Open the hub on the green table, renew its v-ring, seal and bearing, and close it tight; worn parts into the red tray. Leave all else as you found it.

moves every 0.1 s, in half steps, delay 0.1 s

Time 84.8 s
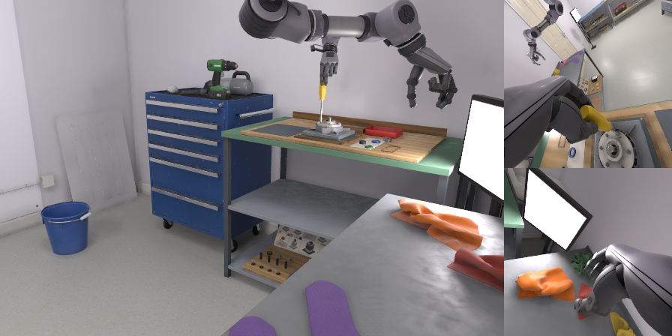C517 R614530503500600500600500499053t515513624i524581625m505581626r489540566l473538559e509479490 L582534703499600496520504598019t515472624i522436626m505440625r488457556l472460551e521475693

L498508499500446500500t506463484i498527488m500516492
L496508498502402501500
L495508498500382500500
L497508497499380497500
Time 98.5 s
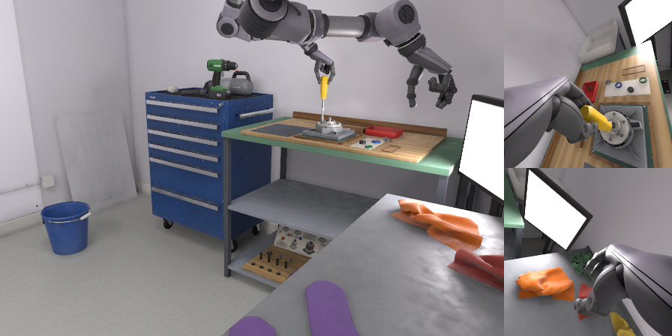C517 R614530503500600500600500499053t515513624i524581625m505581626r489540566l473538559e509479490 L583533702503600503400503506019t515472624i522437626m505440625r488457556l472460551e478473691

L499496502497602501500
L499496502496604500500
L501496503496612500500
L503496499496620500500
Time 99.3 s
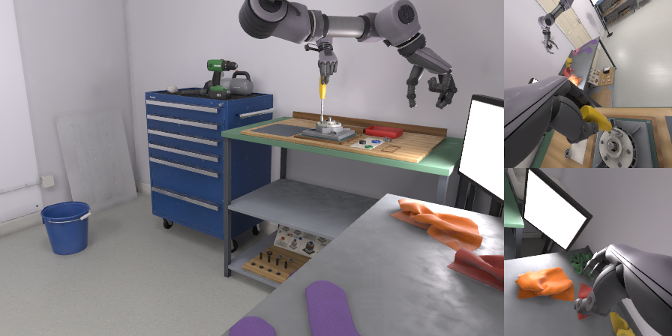C517 R614530503500600500600500499053t515513624i524581625m505581626r489540566l473538559e509480490 L582533703503600496509504600019t515472624i522437626m505440625r488457556l472460551e515473696

L498498499
hold
L500498500500500500500
hold
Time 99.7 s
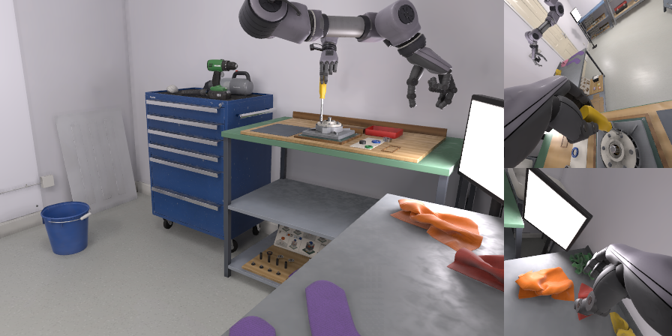C517 R614530503500600500600500499053t515513624i524581625m505581626r489540566l473538559e509480490 L582532703501600496520504598019t515472624i522437626m505440625r488457556l472460551e519474694

L500500500
L501502498
L501506498
L500506500
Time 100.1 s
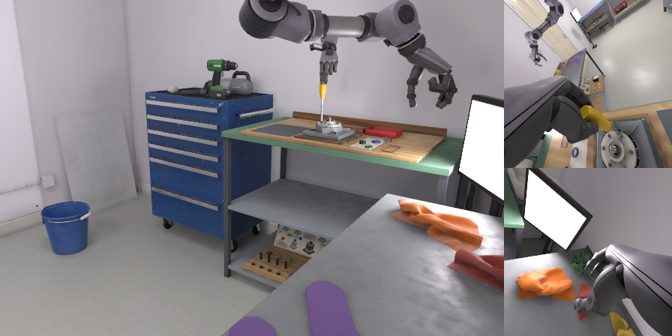C517 R614530503500600500600500499053t515513624i524581625m505581626r489540566l473538559e509479490 L582532703501600496520504598019t515472624i522437626m505440625r488457556l472460551e519474694

L500506500502490501500
L498508499502446501500
L496508498500402500500
L494506499500382500500
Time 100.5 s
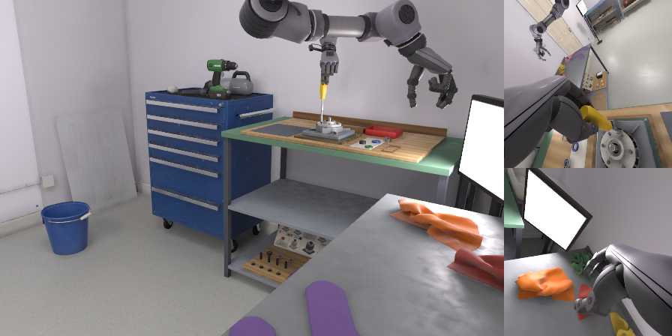C517 R615530503500600500600500499053t515513624i524581625m505581626r489540566l473538559e509479490 L583533702501600497504503600019t515472624i522437626m505440625r488457556l472460551e515474696

L496506498500378500500
L497508497499384497500
L496508498499388497500
L496508498499394497500
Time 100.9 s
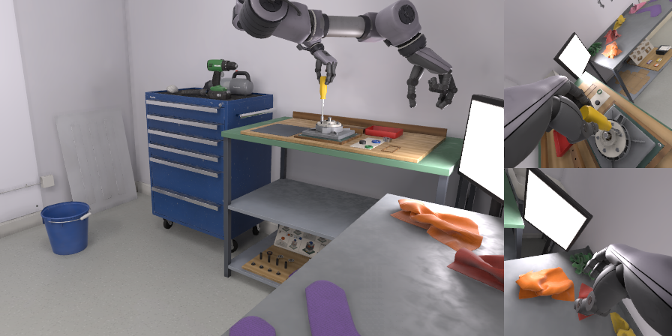C517 R614530503500600500600500499053t515513624i524581625m505581626r489540566l473538559e509479490 L583533703503600499428502569019t515472624i522437626m505440625r488457556l472460551e490466703

L497506497501398498500
L498506495501394498500
L499506497501390498500
L499506497503390499500
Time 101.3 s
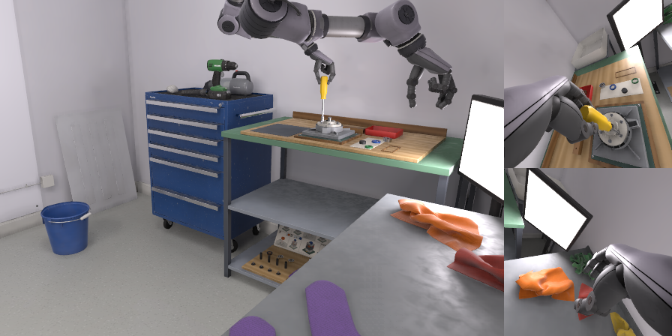C517 R614530503500600500600500499053t515513624i524581625m505581626r489540566l473538559e509479490 L583533703503600501400503499019t515472624i522437626m505440625r488457556l472460551e478473690

L501506498502384501500
L499506497502376501500
L498506499502374501500
L498506499502376501500
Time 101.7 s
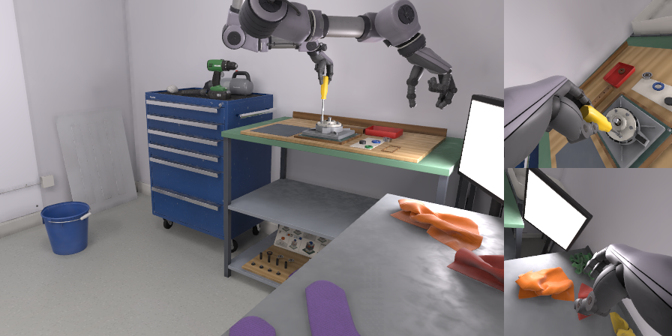C517 R614530503500600500600500499053t515513624i524581625m505581626r489540566l473538559e509480490 L583533703502600503434503425019t515472624i522437626m505440625r488457556l472460551e486488663

L501506498501376503500
L499506497501376503500
L499506497501378503500
L497506497501392503500
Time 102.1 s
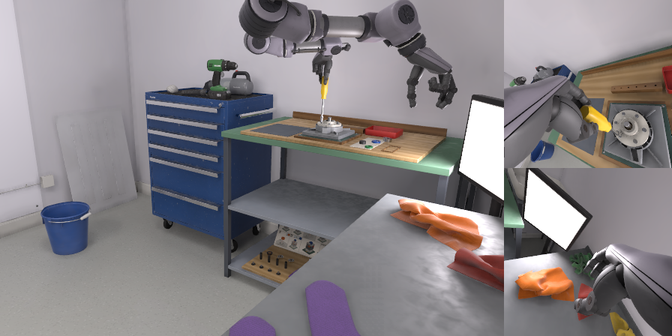C517 R614530503500600500600500499053t515513624i524581625m505581626r489540566l473538559e509480490 L583533703499600503517503401019t515472624i522437626m505440625r488457556l472460551e510492651

L499506497500434504500
L496506498
hold
hold
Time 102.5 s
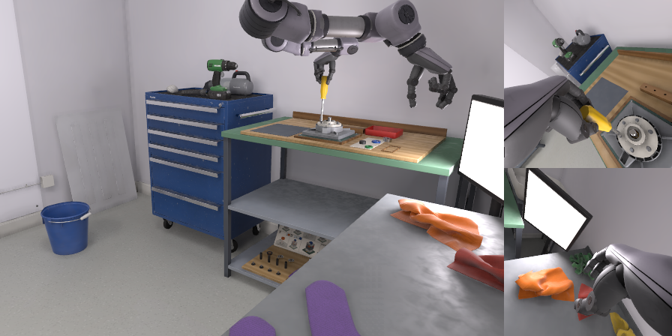C517 R614530503500600500600500499053t515513624i524581625m505581626r489540566l473538559e509480490 L583533703497600502563504422019t515472624i522437626m505440625r488457556l472460551e524490653

L498500499
L498496499500508500500
L500496500500548500500
L500498500500594500500
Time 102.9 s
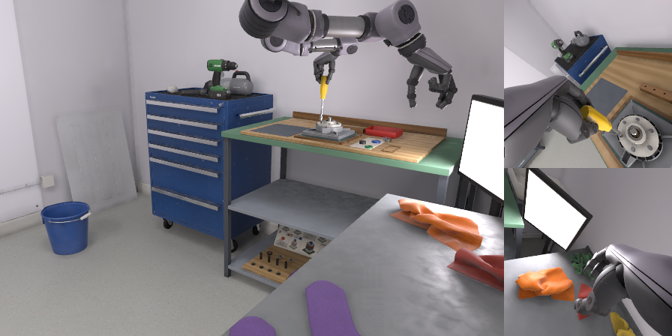C517 R614530503500600500600500499053t515513624i524581625m505581626r489540566l473538559e509480490 L583532703497600502557504418019t515472624i522437626m505440625r488457556l472460551e523490653

L498500499500616500500
L498498499501624498500
L500496500501624498500
L500498500501624498500
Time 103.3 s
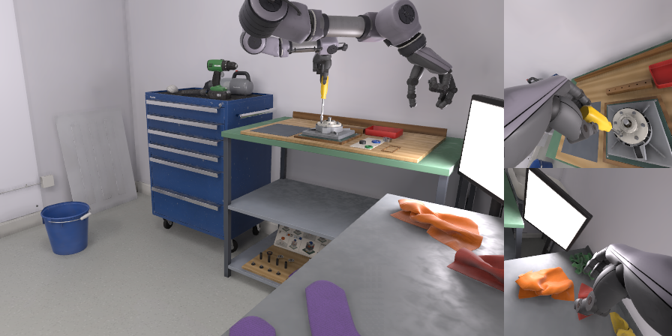C517 R614530503500600500600500499053t515513624i524581625m505581626r489540566l473538559e509479490 L583532703499600504478503403019t515472624i522437626m505440625r488457556l472460551e503492652

L500498500499624497500
L500498500499624497500
L500496500499620497500
L501496498497614497500
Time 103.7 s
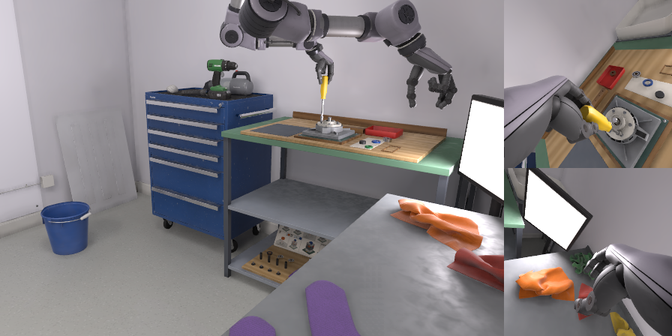C517 R614530503500600500600500499053t515513624i524581625m505581626r489540566l473538559e509479490 L583532703501600504410503456019t515472624i522437626m505441625r488457556l472460551e482485670

L500496500496608498500
L499498502498604499500
L499498502498602499500
L499498502497602501500
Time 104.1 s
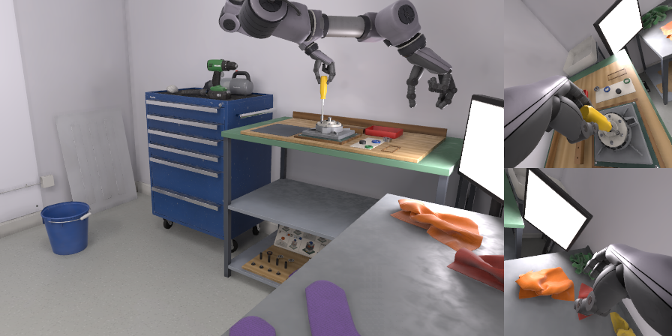C517 R614530503500600500600500499053t515513624i524581625m505581626r489540566l473538559e509479490 L583533703503600502405503532019t515472624i522437626m505441625r488457556l472460551e480469697

L499496502496608500500
L500496500496614500500
L501496498497620501500
L503496497497624501500
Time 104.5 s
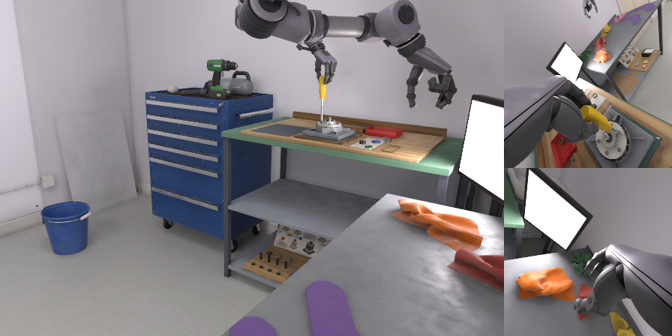C517 R614530503500600500600500499053t515513624i524581625m505581626r489540566l473538559e509480490 L582533703503600498457503590019t516472624i522437626m505441625r488457556l472460551e495467704

L503496499497612501500
L501496498498570504500
L501496498500526504500
hold
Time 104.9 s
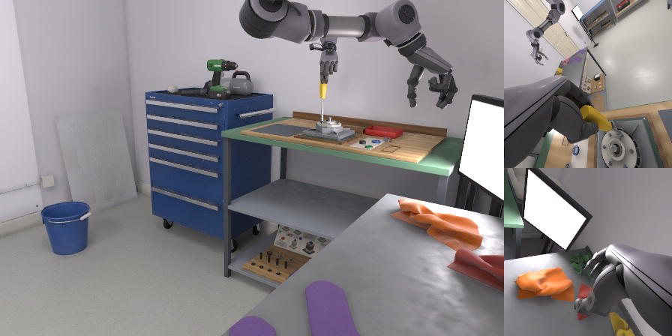C517 R614530503500600500600500499053t515513624i524581625m505581626r489540566l473538559e509480490 L583532703501600496519504598019t516472624i522437626m505441625r488457556l472460551e518474695

L500500500
hold
hold
L500500500
L499504502498500499500
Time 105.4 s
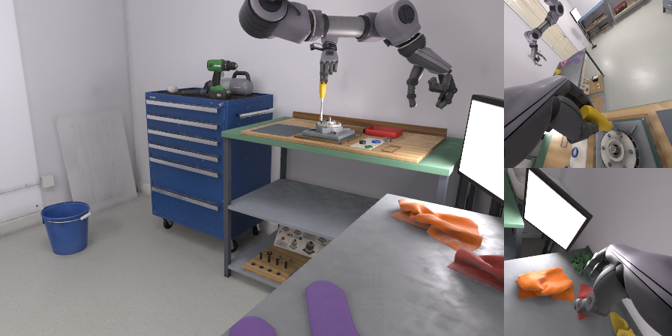C517 R614530503500600500600500499053t515513624i524581625m505581626r489540566l473538559e509479490 L582532703500600496520504598019t516472624i522437626m505441625r488457556l472460551e520474694

L497506501
L498508499500492500500
L498508499500450500500
L498508499500406500500
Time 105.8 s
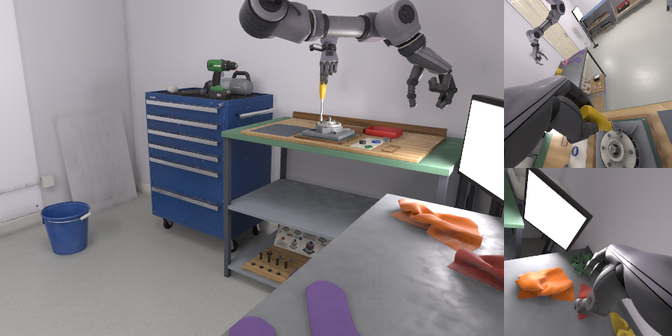C517 R614530503500600500600500499053t515513624i524581625m505581626r489540566l473538559e509479490 L583533703501600496514504599019t515472624i522437626m505441625r488457556l472460551e519474694

L494506499500382500500
L497506497500378500500
L497508497501382498500
L496508498499388497500
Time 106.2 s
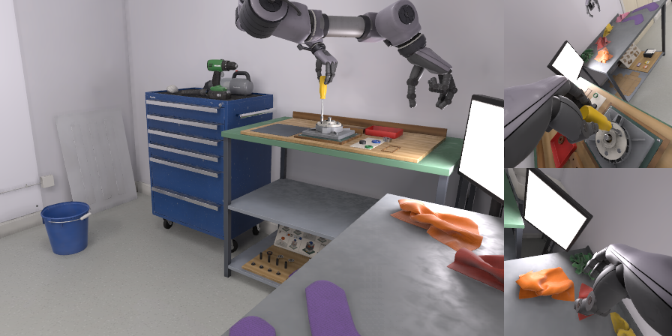C517 R614530503500600500600500499053t515513624i524581625m505581626r489540566l473538559e509479490 L583533703502600499436502577019t516472624i522437626m505441625r488457556l472460551e496467703

L497508497499396497500
L498506495501398498500
L498506495501396498500
L499506497501394498500
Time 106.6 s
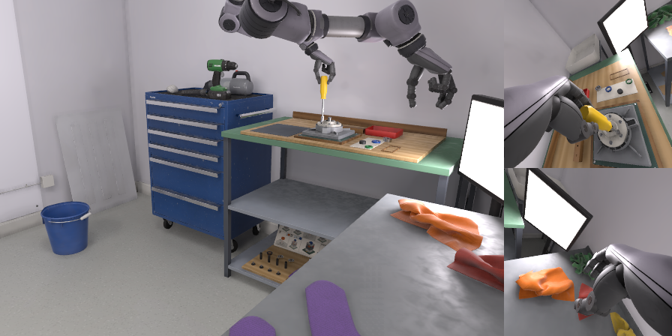C517 R614530503500600500600500499053t515513624i524581625m505581626r489540566l473538559e509479490 L583533703503600501401503511019t516472624i522437626m505441625r488457556l472460551e479469696

L501506498503388499500
L501506498503382499500
L499506497502376501500
L499506497502376501500
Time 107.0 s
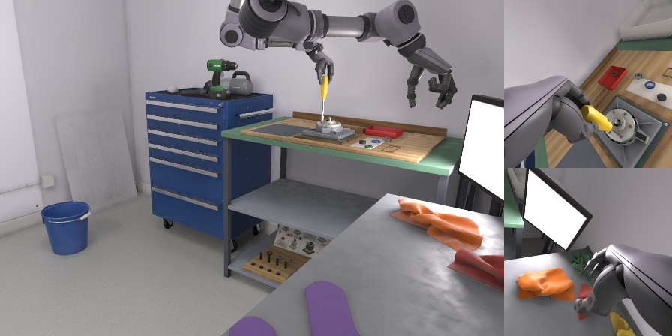C517 R614530503500600500600500499053t515513624i524581625m505581626r489540566l473538559e509480490 L583533703503600503424504435019t516472624i522437626m505441625r488457556l472460551e482485670

L499506497504376502500
L499506497503378503500
L499506497501378503500
L499506497501376503500
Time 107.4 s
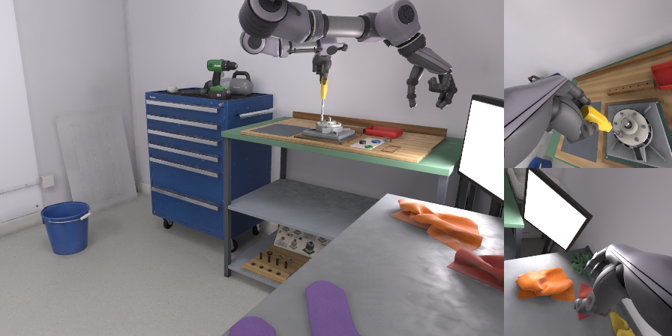C517 R614530503500600500600500499053t515513624i524581625m505581626r489540566l473538559e509480490 L583533703499600504503504400019t516472624i522437626m505441625r488457556l472460551e503492652

L498506499501386503500t504463484
L498506499501430503500
L496506498501476503500
hold
